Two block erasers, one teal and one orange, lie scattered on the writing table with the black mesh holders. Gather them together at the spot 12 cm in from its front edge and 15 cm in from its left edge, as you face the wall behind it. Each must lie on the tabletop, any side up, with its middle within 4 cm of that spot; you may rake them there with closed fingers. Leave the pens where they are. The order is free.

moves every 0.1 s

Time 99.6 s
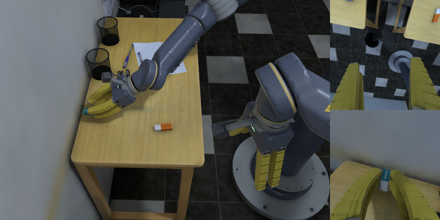C552 R443687400415550484482500598021e550632468 L551641327500600500475500597110e623591280

hold
R515500499
R532499498
R544499497
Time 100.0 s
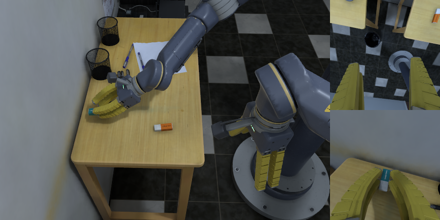C552 R450687399415550484482500598021e552635474 L551641327500600500475500597110e623591280

R548500496
R551500496
R552500497
R552500496
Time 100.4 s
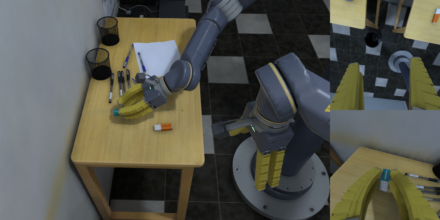C552 R471687398415550484482500598021e560646484 L551641327500600500475500597110e623591280

R551500496
R552500496
R552500495
R552499495
